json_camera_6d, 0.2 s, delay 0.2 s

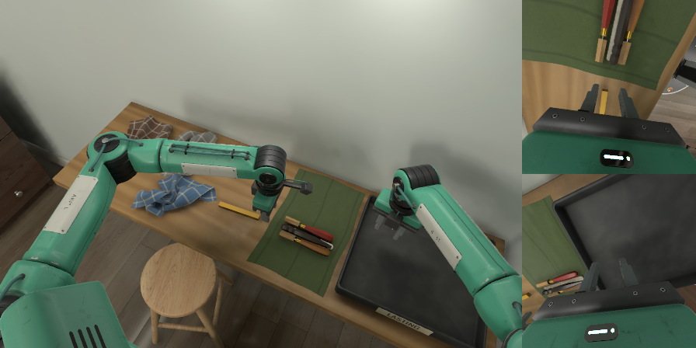R 326 142 919, 0 60 80, 81 47 -35, 40. L 23 102 984, 1 59 81, -40 74 -54, 39. Base. Camera 927, 0 -60 -80
{"right": {"position": [0.326, 0.142, 0.919], "rotation": [0.584, -0.651, 0.484, 0.811, 0.468, -0.349], "gripper": 0.040}, "left": {"position": [0.023, 0.102, 0.984], "rotation": [0.915, 0.322, -0.244, -0.404, 0.740, -0.538], "gripper": 0.039}, "base": [0.000, 0.000, 0.000]}

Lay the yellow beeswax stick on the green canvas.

{"right": {"position": [0.327, 0.142, 0.919], "rotation": [0.584, -0.651, 0.484, 0.811, 0.469, -0.349], "gripper": 0.040}, "left": {"position": [-0.052, 0.082, 1.014], "rotation": [0.927, 0.297, -0.229, -0.375, 0.747, -0.549], "gripper": 0.043}, "base": [0.000, 0.000, 0.000]}
